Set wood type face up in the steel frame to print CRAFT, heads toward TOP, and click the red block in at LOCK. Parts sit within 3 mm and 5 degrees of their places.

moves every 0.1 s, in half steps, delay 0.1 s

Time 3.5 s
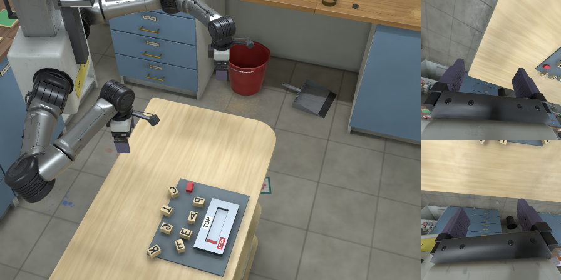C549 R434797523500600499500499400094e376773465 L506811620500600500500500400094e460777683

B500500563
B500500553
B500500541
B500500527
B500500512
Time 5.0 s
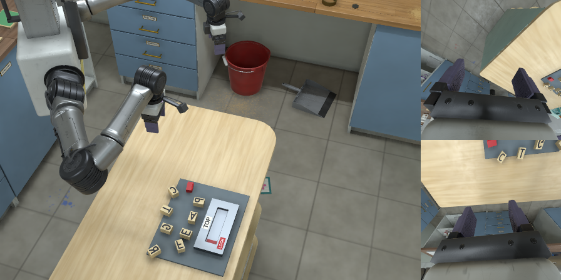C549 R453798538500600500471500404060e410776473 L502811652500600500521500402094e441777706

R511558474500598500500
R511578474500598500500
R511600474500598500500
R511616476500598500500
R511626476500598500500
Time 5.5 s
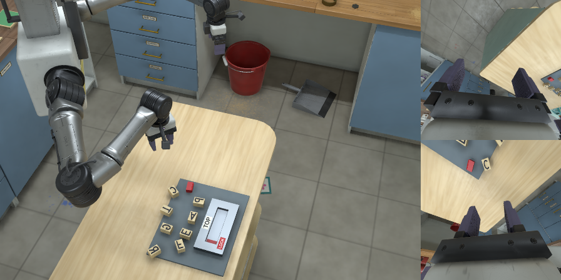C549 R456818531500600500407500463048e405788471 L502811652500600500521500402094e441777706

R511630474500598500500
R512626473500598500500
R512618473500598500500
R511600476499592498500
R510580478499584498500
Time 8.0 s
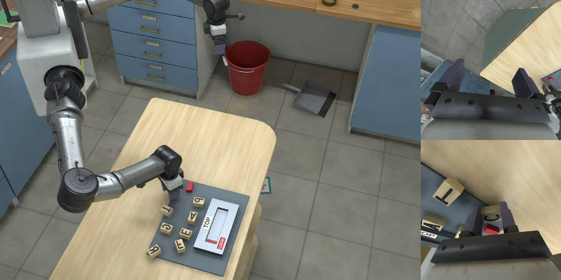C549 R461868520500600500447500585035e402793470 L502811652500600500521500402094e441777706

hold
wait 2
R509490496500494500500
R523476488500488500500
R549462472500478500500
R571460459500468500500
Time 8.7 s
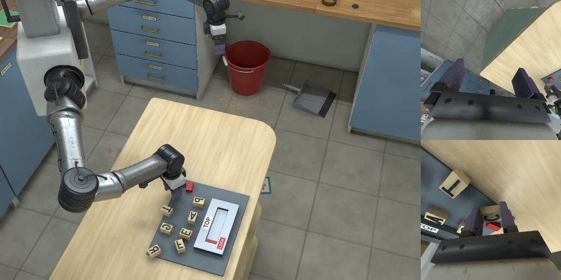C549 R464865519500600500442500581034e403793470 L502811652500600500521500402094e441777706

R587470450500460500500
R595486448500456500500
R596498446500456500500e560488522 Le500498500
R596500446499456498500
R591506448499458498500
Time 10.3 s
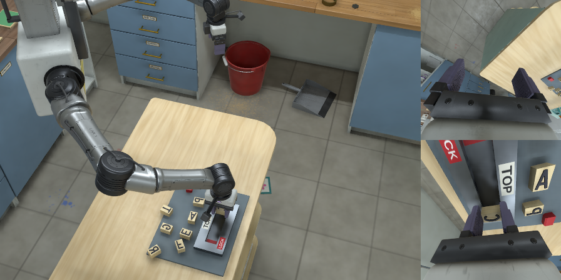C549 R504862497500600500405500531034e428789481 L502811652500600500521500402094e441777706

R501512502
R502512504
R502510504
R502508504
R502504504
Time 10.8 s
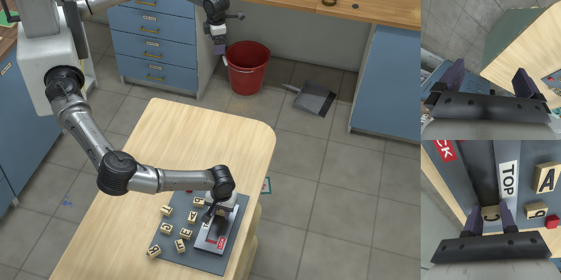C549 R504865498500600500405500531034e429790482 L502811652500600500521500402094e441777706

R501502502
hold
hold
R500500500500500500513
hold
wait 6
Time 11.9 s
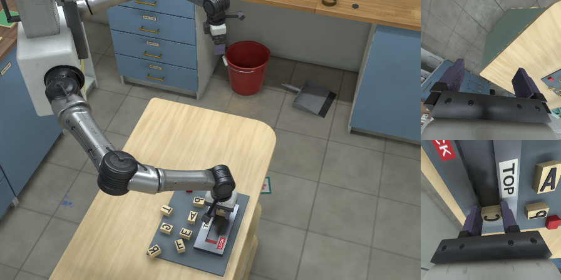C549 R504866498500600500405500531042e430790482 L502811652500600500521500402094e441777706

R500498500
R500490500
R500482500
R497476499500502500500
R491480495500510500500
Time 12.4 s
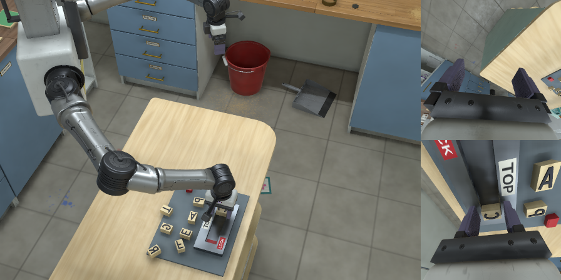C549 R504864498500600500405500531047e429789482 L502811652500600500521500402094e441777706

R475488487500528500500
R457496475501548502500
R439500463501570502500
R425502456500586500500
R417502453500594500500
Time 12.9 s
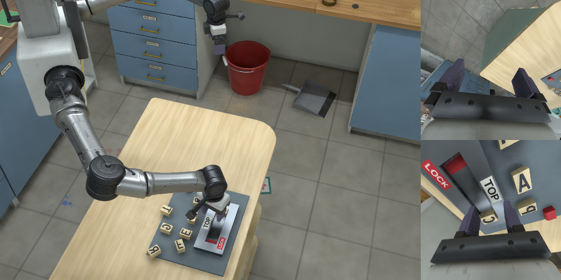C549 R496861493500600500421500561047e420790477 L502811652500600500521500402094e441777706

R414502452501596502500
R415500449501598502500
R415500449500598500500e404518480
R416500451500598500500e404524484
R416502451501598502500e405528491
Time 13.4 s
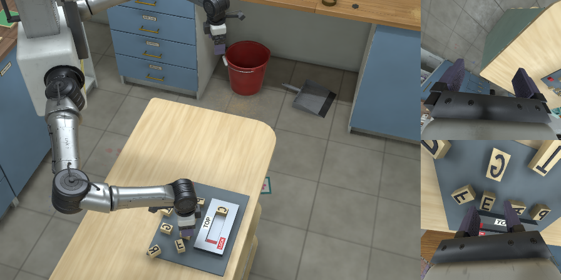C549 R474861480500600500496500600047e395794469 L502811652500600500521500402094e441777706

R416502451501596502500
R422502455500590500500
R433506461500576500500
R450508469501558502500e450512504
R471508482501536502500
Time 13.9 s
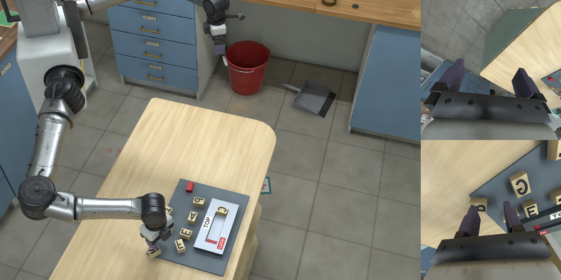C549 R453862468501600500571499570047e372799468 L502811652500600500521500402094e441777706

R486508493500516500500
R495504498498506501500
hold
R502500499
hold
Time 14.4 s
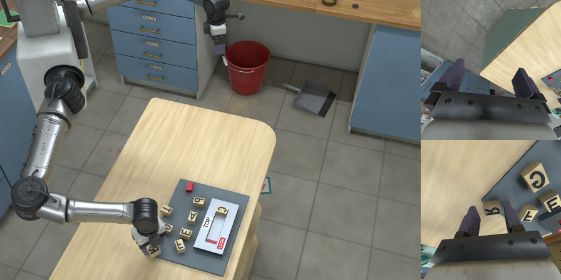C549 R448863465500600500582500557047e368800468 L502811652500600500521500402094e441777706

R500502500
R501506502
R501512502
R502518499
R502520499500500500492
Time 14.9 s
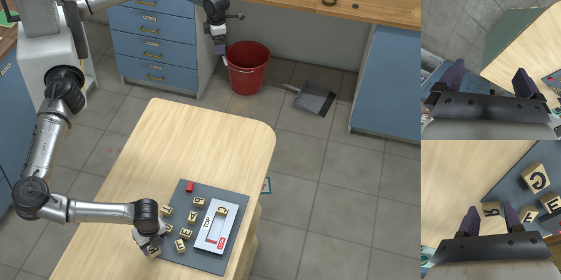C549 R449864465500600500582500557047e369800468 L502811652500600500521500402094e441777706

R500516500
R500510500
hold
hold
R500500500500500500460
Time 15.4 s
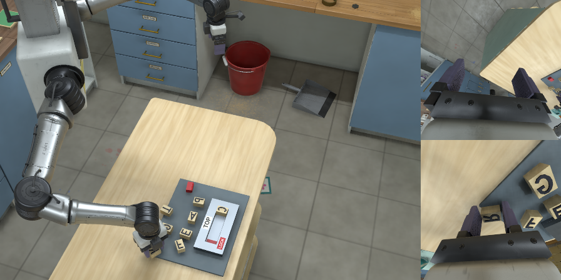C549 R449868465500600500582500557039e370800468 L502811652500600500521500402094e441777706

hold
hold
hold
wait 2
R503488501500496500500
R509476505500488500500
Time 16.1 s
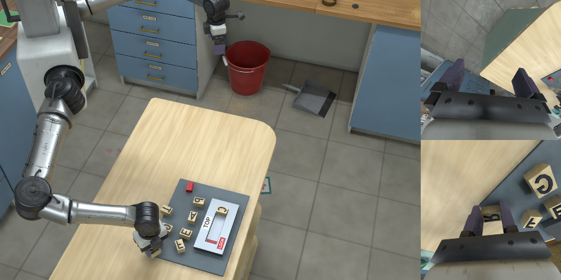C549 R449868465500600500582500557034e370800468 L502811652500600500521500402094e441777706

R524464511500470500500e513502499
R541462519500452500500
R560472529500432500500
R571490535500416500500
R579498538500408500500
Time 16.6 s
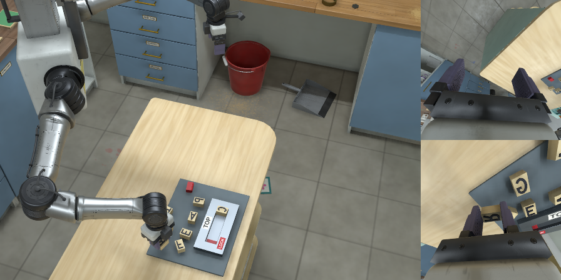C549 R457860469500600500558500581035e377798467 L502811652500600500521500402094e441777706

R579500538500406500500
R580500540501404497500
R580500540501404497500
R579500538500404500500
R579498538500404500500
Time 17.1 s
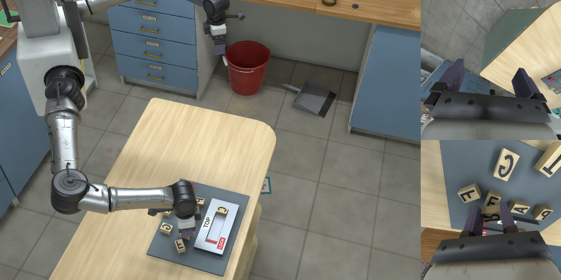C549 R478860479500600500476500597034e399793469 L502811652500600500521500402094e441777706

R579498538499406498500e583484527
R575500538499410498500e581482533 Le500496500
R564504532500422500500
R551506524500438500500
R530510513500462500500
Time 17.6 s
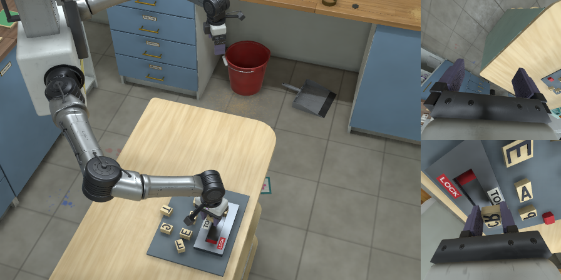C549 R498860489500600500412500548034e421789477 L502811652500600500521500402094e441776706

R515510509500480500500
hold
hold
hold
hold
R502500499
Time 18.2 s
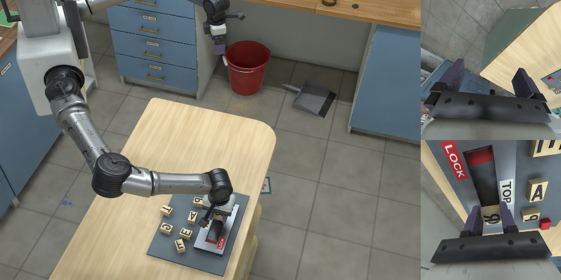C549 R502862491499600500405499531034e426789480 L502811652500600500521500402094e441776706

R502504499
R501508502
R499510503
R499512503
R501512502
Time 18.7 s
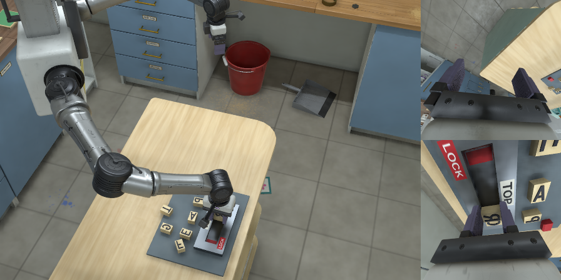C549 R502864492499600500405499531034e426789480 L502811652500600500521500402094e441776706

R501510502
R502508504501500497500
R502506504
R501502502500500500500
hold
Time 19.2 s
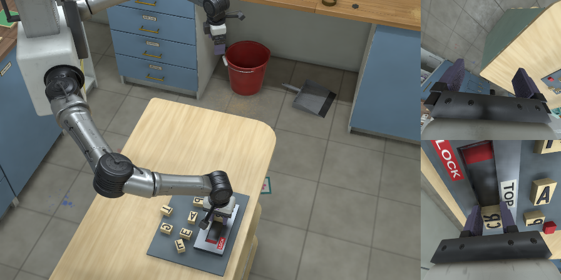C549 R502866492500600500405500531034e427790481 L502811652500600500521500402094e441776706

hold
hold
R500500500500500500513
hold
hold
hold
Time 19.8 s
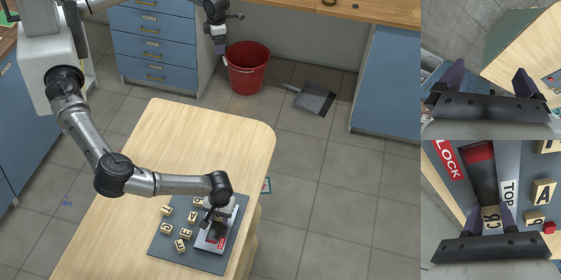C549 R503866492500600500405500531039e427790481 L502811652500600500521500402094e441776706

hold
hold
R500494500
R500482500
R498470501500492500500
R492466501500478500500
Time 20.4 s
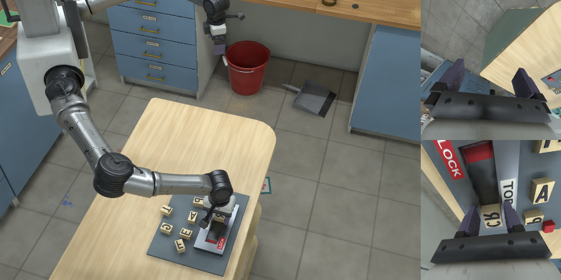C549 R502864492500600500405500531047e427790480 L502811652500600500521500402094e441776706

R479474502500456500500
R468488503500430500500
R460498504500410500500
R458500503500402500500
R456500504500400500500
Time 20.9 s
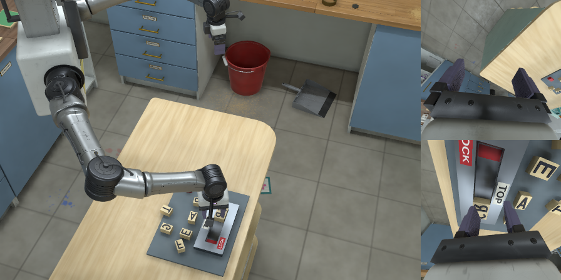C549 R496859493500600500402500482047e420789477 L502811652500600500521500402094e441776706

R456500504500400500500
R458506503500402500500
R460514504500410500500
R469518504500428500500
R481520502501454502500
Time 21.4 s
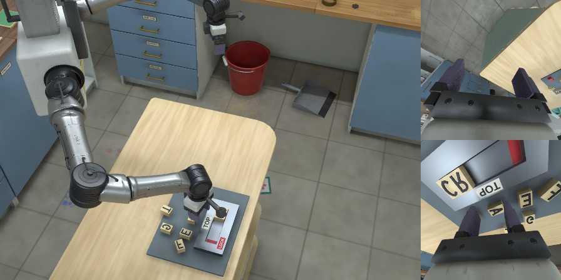C549 R485860494500600500452500413047e409791472 L502811652500600500521500402094e441776706

R491516499501476502500
hold
hold
hold
R501506502
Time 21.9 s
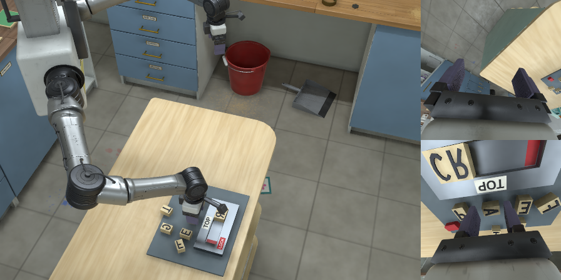C549 R483863494500600500473500404047e408792472 L502811652500600500521500402094e441776706

R501512502
R500518500
R500520500499500498492
R500516500
R500510500
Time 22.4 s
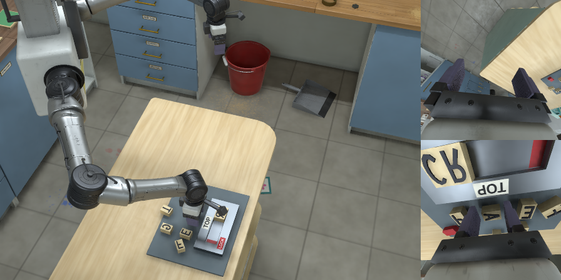C549 R483867494500600500473500404047e409792472 L502811652500600500521500402094e441776706

hold
R500502500
R500500500500500500460
hold
hold
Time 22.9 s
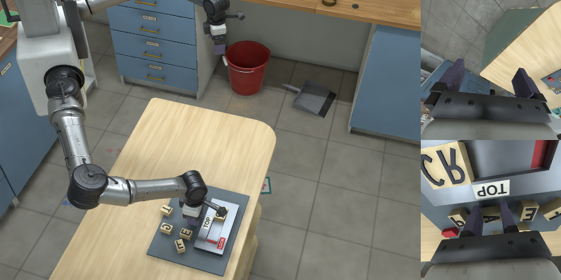C549 R483868494500600500473500404035e409792472 L502811652500600500521500402094e441776706

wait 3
R500490500
R500478500
R502456499500506500500
R505442496501516502500
R516452491501538502500
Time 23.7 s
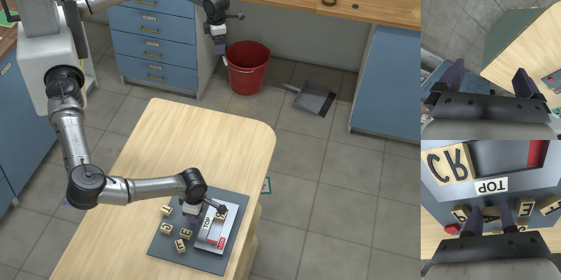C549 R483863494500600500471500404034e408792472 L502811652500600500521500402094e441776706

R525474487500562500500
R531488487498578501500
R532496484498586501500
R534500483500590500500
R534502483500592500500
